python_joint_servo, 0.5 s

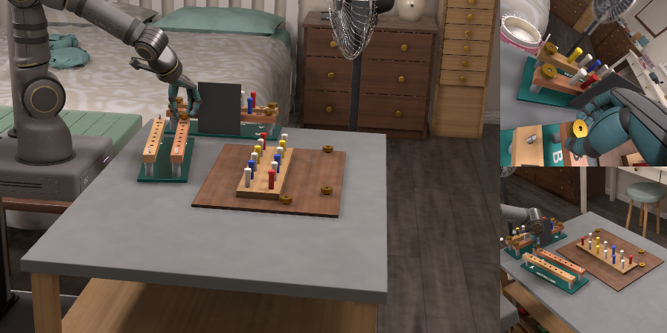R joints -29 -11 -30 128 35 44 -76, 391 72 80, -2 -1 -100, 62 79 -2, 28, tips 13 19 105, 18 59 105, 3 60 105. Torso joints 367. Base. Camera 834 -1861 662, -13 93 -34, 99 15 2
arm.servo_j([-0.503, -0.185, -0.528, 2.238, 0.605, 0.772, -1.319])
arm.gripper.move(0.028)
arm.move_thumb(0.013, 0.019, 0.105)
arm.move_index(0.018, 0.059, 0.105)
arm.move_middle(0.003, 0.060, 0.105)
torso.move(0.367)
base.move(0.000, 0.000, 0.000)

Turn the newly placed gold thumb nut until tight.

arm.servo_j([-0.467, 0.332, -0.583, 1.715, 0.652, 1.621, -2.412])
arm.move_index(0.018, 0.060, 0.105)
